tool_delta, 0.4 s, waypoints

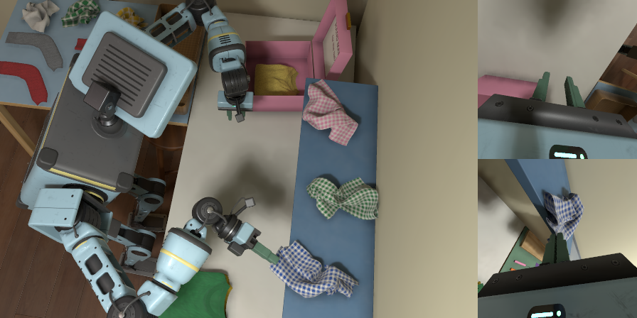R 77 1262 334, 80 34 -49, 29 -94 -18, 2. L -20 1454 871, 1 100 1, -100 1 6, 31. Base. Camera 2399, -1 90 44, 100 1 0

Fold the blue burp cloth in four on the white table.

R494508466511506498499 L500500500 B500500500
